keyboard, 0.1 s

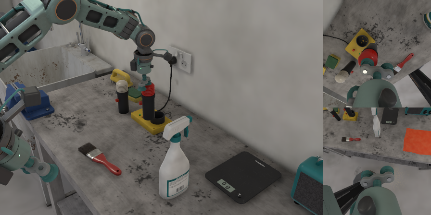R -213 381 427, 29 85 45, 88 -4 -48, 40. L -63 541 1056, 0 100 2, -38 2 -93, 0. Camera 774, 0 51 86, 100 0 0

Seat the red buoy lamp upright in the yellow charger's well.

L> d9 f2 w14
